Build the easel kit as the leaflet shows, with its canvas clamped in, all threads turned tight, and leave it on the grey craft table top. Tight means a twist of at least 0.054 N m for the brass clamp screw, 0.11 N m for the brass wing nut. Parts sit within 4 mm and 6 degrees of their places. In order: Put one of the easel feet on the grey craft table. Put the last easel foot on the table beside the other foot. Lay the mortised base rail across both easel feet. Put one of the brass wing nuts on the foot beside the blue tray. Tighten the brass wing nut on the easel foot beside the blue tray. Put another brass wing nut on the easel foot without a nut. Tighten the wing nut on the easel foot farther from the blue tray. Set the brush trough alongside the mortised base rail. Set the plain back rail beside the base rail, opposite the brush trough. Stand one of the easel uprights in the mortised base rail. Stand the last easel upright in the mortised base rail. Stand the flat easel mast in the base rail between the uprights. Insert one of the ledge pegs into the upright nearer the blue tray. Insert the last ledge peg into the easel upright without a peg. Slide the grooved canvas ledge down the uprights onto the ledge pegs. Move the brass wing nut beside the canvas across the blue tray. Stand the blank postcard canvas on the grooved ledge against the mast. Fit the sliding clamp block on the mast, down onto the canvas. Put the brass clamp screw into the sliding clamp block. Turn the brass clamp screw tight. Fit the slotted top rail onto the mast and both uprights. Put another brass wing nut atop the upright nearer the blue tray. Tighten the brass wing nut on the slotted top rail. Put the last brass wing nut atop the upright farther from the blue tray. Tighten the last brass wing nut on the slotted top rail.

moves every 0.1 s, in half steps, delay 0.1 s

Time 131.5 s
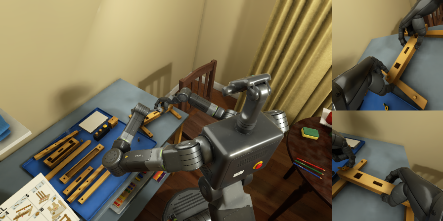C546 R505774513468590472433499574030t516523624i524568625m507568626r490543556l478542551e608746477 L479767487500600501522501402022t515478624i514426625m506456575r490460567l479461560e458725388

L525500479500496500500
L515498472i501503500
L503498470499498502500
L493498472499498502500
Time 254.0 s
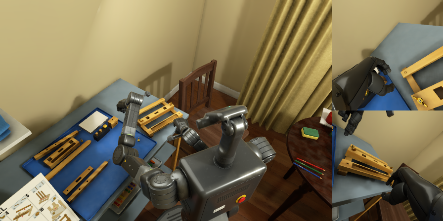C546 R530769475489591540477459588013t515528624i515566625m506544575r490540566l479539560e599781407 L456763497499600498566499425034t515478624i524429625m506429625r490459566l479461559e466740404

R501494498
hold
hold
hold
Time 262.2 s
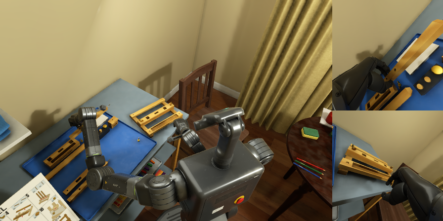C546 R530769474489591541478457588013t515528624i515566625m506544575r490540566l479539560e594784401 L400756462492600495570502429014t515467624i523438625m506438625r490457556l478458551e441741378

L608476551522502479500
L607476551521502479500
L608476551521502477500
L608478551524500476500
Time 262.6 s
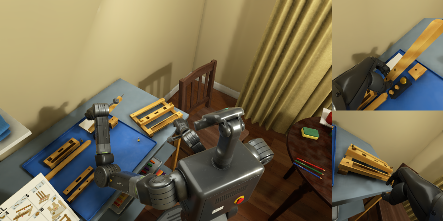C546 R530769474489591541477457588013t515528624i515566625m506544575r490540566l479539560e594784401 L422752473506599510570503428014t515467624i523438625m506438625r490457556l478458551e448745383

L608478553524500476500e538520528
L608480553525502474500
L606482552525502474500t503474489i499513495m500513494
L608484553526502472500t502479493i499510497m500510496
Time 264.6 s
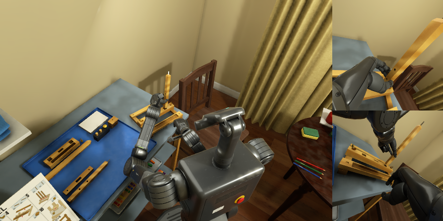C546 R530769474489591541478458588013t515528624i515566625m506544575r490540566l479539560e594783401 L513749518569543558565500424015t515468624i524438625m506438625r490457556l478458551e477757400

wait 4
L499498497
hold
L499498497
L499496497
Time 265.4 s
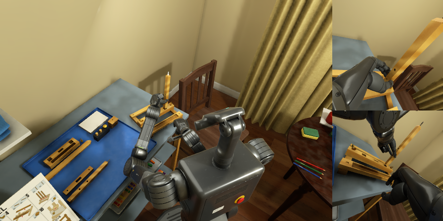C546 R530769474489591541478458588013t515528624i515566625m506544575r490540566l479539560e594783401 L513750518569543558564500424015t515468624i523438625m506438625r490457556l478458551e477757400

hold
hold
L501504498500498500500
L501512498
L501516498500498500500
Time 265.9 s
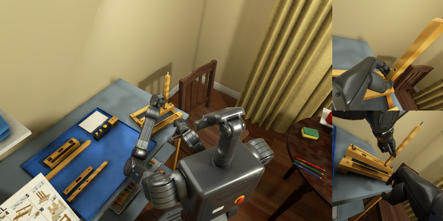C546 R530769474489591541478458588013t515528624i515566625m506544575r490540566l479539560e594783401 L513750518569543559565500424015t515468624i523438625m506438625r490457556l478458551e477757399

L501512498
L501506498
hold
hold
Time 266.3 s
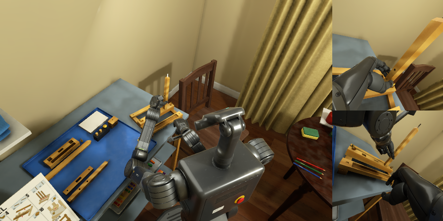C546 R530769474489591541478458588013t515528624i515566625m506544575r490540566l479539560e594783401 L513753518568543559565500424015t515468624i523438625m506438625r490457556l478458551e478759398

hold
L503510499
L503522499
L503528499499500502500
L501522498
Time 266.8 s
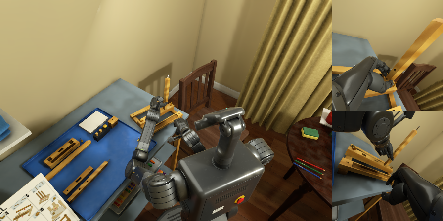C546 R530769474489591541478458588013t515528624i515566625m506544575r490540566l479539560e594783401 L513756518568543559565500424015t515468624i523438625m506438625r490457556l478458551e478759398

L501512498
hold
L501500498
Lt503476491i498512496m500512495
Lt503473489i498514495m499513494
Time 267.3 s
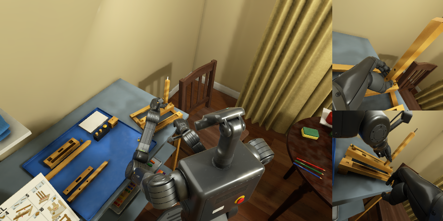C546 R530769474489591541478457588013t515528624i515566625m506544575r490540566l479539560e594783401 L513758518568543559565500424015t515468624i523438625m507438625r490457556l478458551e479760397

Lt501486496i499507498m499507498
Lt500501500i500499500m499500500
Lm500499500
Lt500501500i500498500m500498500
Lt500502500i500498500m500498500
Lt500502500i500497500m500497500
Lt500507500i500494500m500494500r500502503l501502502
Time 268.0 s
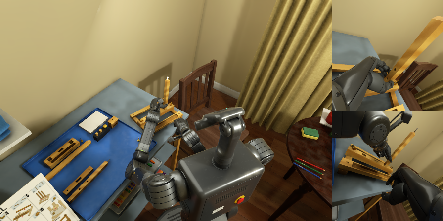C546 R530769474489591541478458588013t515528624i515566625m506544575r490540566l479539560e594783401 L513759518568544559565500424020t515470625i524436626m506436626r490457556l478458551e479760397

Lr500501503l500501503
Lr500502506l501502506
Lr500500504l500501504
Lr500501502
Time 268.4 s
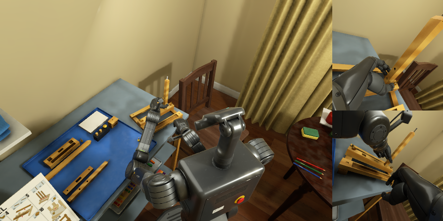C546 R530769474489591541478458588013t515528624i515566625m506544575r490540566l479539560e594783401 L513759518568544559565500424032t515477625i524430626m506430626r490458560l478460554e479760397

Lr500500502l500500502
Ll501501502
L499496497r500500502l500500502
L490490489r500500502l500500502
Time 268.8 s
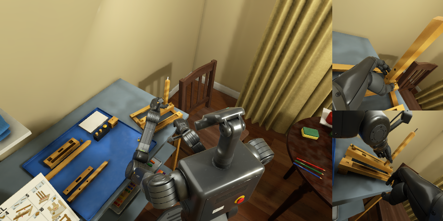C546 R530769474489591541478458588013t515528624i515566625m506544575r490540566l479539560e594783401 L513759518568544559565500424032t515477624i524430626m506430626r490459563l478461558e479760397

L477482479l500500501
L459472470496500505500r500501501e455490484
L434460466488502512500r500501501e432470489
L415452466477506522500e417442500
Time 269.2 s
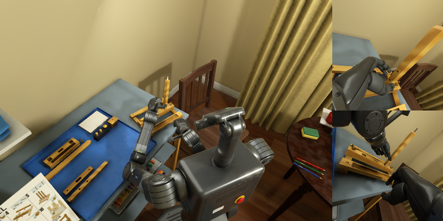C546 R530769474489591541478458588013t515528624i515566625m506544575r490540566l479539560e594783401 L508756515567545559566500425033t515477624i524430626m506430626r490459565l478461560e474760395

L398452467465508533500e414416510
L394458463460508539500e421408510
L393466451462506540500
L398476439466502537500
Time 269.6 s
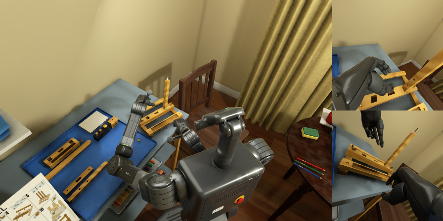C546 R530769474489590541478457588013t515528624i515566625m506544575r490540566l479539560e594783401 L488748507558568544563497422033t515477624i524430626m506430626r490460566l478461560e458745396

L400480430470498532500
L406490422474496528500
L410502418480496524500
L420512415488498521500e449490429
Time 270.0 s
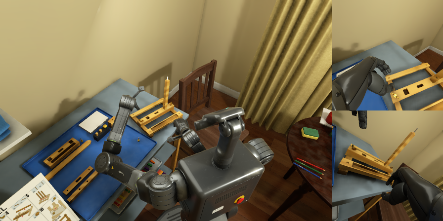C546 R530769474489591541477457588013t515528624i515566625m506544575r490540566l479539560e594784401 L467745493540587528564495424033t515477624i524430626m506430626r490460566l478461560e447736391

L428524412494502519500
L444528424499506517500
L462524443501508513500
L482514468
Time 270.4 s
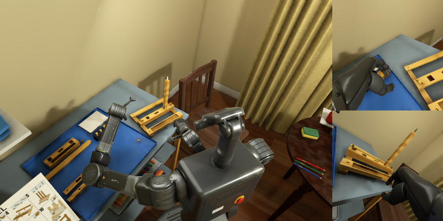C546 R530769474489591541477458588013t515528624i515566625m506544575r490540566l479539560e594784401 L451750476528593523564500423033t515477624i524430626m506430626r490460566l478461560e437735375

L495504487
hold
hold
hold
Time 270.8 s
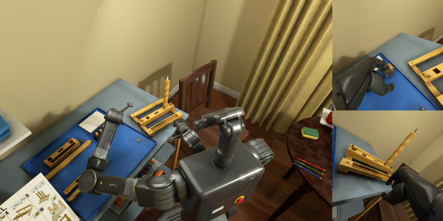C546 R530769474489591541478457588013t515528624i515566625m506544575r490540566l479539560e594784401 L449752472525594522562502422033t515477624i524430626m506430626r490460566l478461560e436736370

hold
hold
hold
L504498502
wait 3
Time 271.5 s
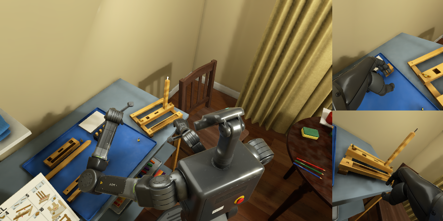C546 R530769474489591541477457588013t515528624i515566625m506544575r490540566l479539560e594784401 L449752472525594522562501422033t515477624i524430626m506430626r490460566l478461560e436736370

B500499501
B498494509
B496483525
B494471542
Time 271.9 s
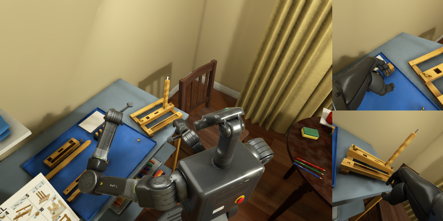C546 R529769474489591541476458587013t515528624i515566625m506544575r490540566l479539560e595784401 L448753471525594523564501423033t515477624i524430626m506430626r490460566l478461560e437736369

B492461555
B490455563
B490453567
B491455564
